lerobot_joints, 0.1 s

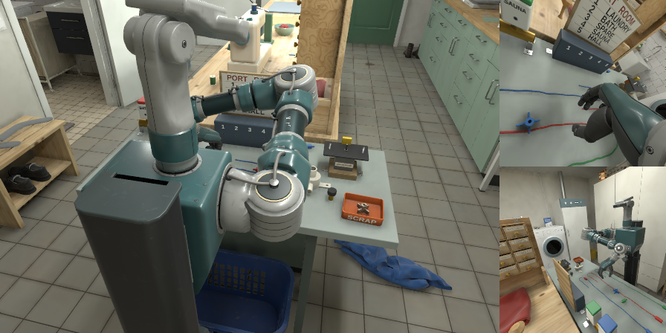R joints 103 3 -102 107 72 -102 133, 448 105 963, 1 -1 -100, 86 -51 1, 38, tips 15 20 124, 24 74 126, 6 73 125, -10 40 66, -21 39 60. Torso joints 660. Base. Camera -380 -223 1558, 80 18 -58, 22 -97 0
{"j1.pos": 103.0, "j2.pos": 2.6, "j3.pos": -101.7, "j4.pos": 107.3, "j5.pos": 72.2, "j6.pos": -102.2, "j7.pos": 133.3, "grip.pos": 40, "thumb_x.pos": 14.9, "thumb_y.pos": 20.2, "thumb_z.pos": 124.3, "index_x.pos": 23.6, "index_y.pos": 73.6, "index_z.pos": 125.6, "middle_x.pos": 5.9, "middle_y.pos": 72.9, "middle_z.pos": 125.1, "ring_x.pos": -9.9, "ring_y.pos": 40.1, "ring_z.pos": 66.3, "little_x.pos": -21.3, "little_y.pos": 39.1, "little_z.pos": 59.7, "t1.pos": 660.4, "forward.pos": 0.0, "left.pos": 0.0, "turn_left.pos": 0.0}

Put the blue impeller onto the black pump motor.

{"j1.pos": 98.2, "j2.pos": -5.8, "j3.pos": -99.1, "j4.pos": 96.2, "j5.pos": 70.5, "j6.pos": -105.8, "j7.pos": 133.4, "grip.pos": 40, "thumb_x.pos": 14.9, "thumb_y.pos": 20.9, "thumb_z.pos": 124.4, "index_x.pos": 23.6, "index_y.pos": 73.6, "index_z.pos": 125.6, "middle_x.pos": 5.9, "middle_y.pos": 73.0, "middle_z.pos": 125.2, "ring_x.pos": -9.9, "ring_y.pos": 40.1, "ring_z.pos": 66.7, "little_x.pos": -21.5, "little_y.pos": 39.2, "little_z.pos": 59.4, "t1.pos": 660.3, "forward.pos": 0.0, "left.pos": 0.0, "turn_left.pos": 0.0}
